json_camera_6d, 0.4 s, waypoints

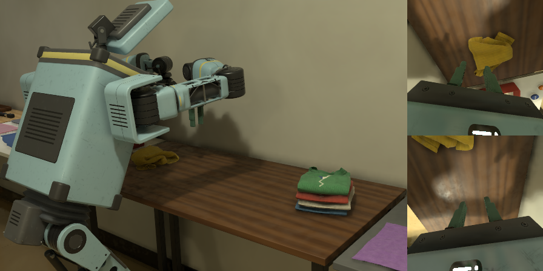R -28 -53 1923, 5 97 25, 60 -23 77, 41. L -159 -92 2023, 6 97 25, -95 13 -30, 41. Base. Camera 1408, -5 -97 -26
{"right": {"position": [-0.028, -0.053, 1.923], "rotation": [-0.799, -0.114, 0.591, 0.599, -0.233, 0.766], "gripper": 0.041}, "left": {"position": [-0.159, -0.092, 2.023], "rotation": [0.322, 0.220, -0.921, -0.945, 0.133, -0.299], "gripper": 0.041}, "base": [0.000, 0.000, 0.000]}

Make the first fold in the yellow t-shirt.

{"right": {"position": [-0.072, -0.029, 1.950], "rotation": [-0.707, -0.142, 0.693, 0.706, -0.213, 0.676], "gripper": 0.041}, "left": {"position": [-0.201, -0.083, 2.078], "rotation": [-0.168, 0.258, -0.951, -0.984, 0.007, 0.176], "gripper": 0.041}, "base": [0.000, 0.000, 0.000]}
